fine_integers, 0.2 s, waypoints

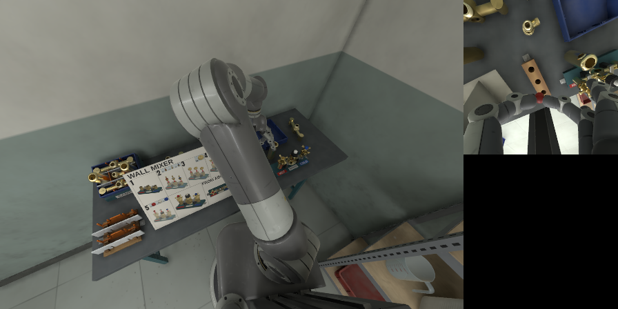R 529 -26 183, -11 -8 -99, -16 -98 10, 10, tips 0 -19 158, 30 95 176, 0 14 161, -30 95 176. Camera 13 147 820, 59 -8 -80, -13 -99 0
52925,-2620,18299,30392,-2477,-1656,952,0,-1929,15799,3034,9489,17610,0,1353,16072,-3034,9483,17628

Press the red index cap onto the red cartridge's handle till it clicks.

51081,-7712,18287,30335,-2613,-1636,0,0,-193,14683,3034,9492,17605,0,-1372,14176,-3034,9473,17636
